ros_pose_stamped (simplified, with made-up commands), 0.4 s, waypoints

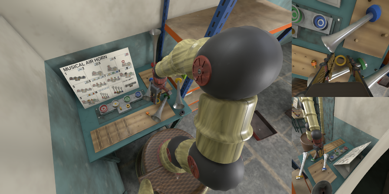R 390 -63 53, 0 0 -100, 38 -93 0, 41. Camera 37 165 775, 47 -20 -86, -39 -92 0
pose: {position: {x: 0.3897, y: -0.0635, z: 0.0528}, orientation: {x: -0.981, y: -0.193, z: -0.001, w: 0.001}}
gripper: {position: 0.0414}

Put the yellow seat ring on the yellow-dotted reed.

pose: {position: {x: 0.3857, y: -0.0498, z: 0.0874}, orientation: {x: -0.981, y: -0.193, z: -0.001, w: 0.001}}
gripper: {position: 0.0383}
